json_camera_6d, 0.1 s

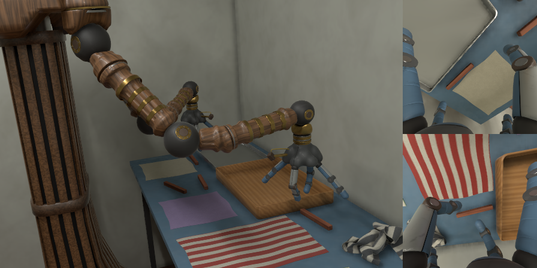R 351 201 1429, 7 96 26, 60 -25 76, 52, tips 0 -40 179, 146 0 157, 0 32 179, -146 0 157. L -33 45 2154, 8 96 26, 25 23 -94, 195, tips 0 110 179, 146 0 158, 0 -110 179, -146 0 158. Base. Camera 725, -8 -96 -26
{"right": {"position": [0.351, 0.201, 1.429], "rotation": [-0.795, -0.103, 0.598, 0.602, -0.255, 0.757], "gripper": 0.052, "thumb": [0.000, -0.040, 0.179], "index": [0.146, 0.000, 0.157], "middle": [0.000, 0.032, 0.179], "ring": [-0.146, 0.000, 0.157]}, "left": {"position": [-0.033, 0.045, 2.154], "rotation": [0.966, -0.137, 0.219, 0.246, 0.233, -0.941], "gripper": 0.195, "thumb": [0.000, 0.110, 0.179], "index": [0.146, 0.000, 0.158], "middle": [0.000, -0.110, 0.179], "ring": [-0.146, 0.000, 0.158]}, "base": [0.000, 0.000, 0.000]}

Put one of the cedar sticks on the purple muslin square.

{"right": {"position": [0.361, 0.205, 1.434], "rotation": [-0.739, -0.114, 0.664, 0.669, -0.247, 0.701], "gripper": 0.045, "thumb": [0.000, -0.035, 0.179], "index": [0.146, 0.000, 0.157], "middle": [0.000, 0.031, 0.178], "ring": [-0.146, 0.000, 0.157]}, "left": {"position": [-0.037, 0.046, 2.168], "rotation": [0.966, -0.141, 0.218, 0.247, 0.235, -0.940], "gripper": 0.195, "thumb": [0.000, 0.110, 0.179], "index": [0.146, 0.000, 0.158], "middle": [0.000, -0.110, 0.179], "ring": [-0.146, 0.000, 0.158]}, "base": [0.000, 0.000, 0.000]}
